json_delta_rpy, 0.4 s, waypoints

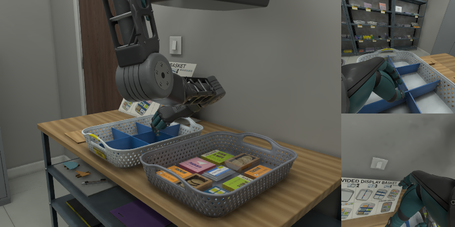R 543 -148 463, 9 2 -100, -54 -84 -7, 96, tips 15 -12 123, 21 106 124, 4 106 125, -13 107 122. L 219 -19 72, 62 -2 -78, -11 -99 -6, 15, tips 15 -31 125, 21 -62 126, 4 -62 126, -13 -63 122. Base. Camera -530 591 367, 73 -64 -25, -66 -75 0

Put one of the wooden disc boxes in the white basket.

{"right": {"position": {"x": -0.1, "y": 0.1, "z": -0.8}}, "left": {"position": {"x": -0.1, "y": 24.1, "z": 32.0}, "rotation": {"roll": 0.9, "pitch": 0.0, "yaw": -0.1}, "grip": 0.17, "thumb": {"thumb_x": 0.0, "thumb_y": -0.1, "thumb_z": 0.0}, "index": {"index_x": 0.1, "index_y": 0.1, "index_z": 0.0}, "middle": {"middle_x": 0.0, "middle_y": -0.2, "middle_z": 0.1}, "ring": {"ring_x": 0.0, "ring_y": -0.1, "ring_z": 0.0}}, "base": {"forward": 0.6, "left": -0.1, "turn_left": 0.0}}
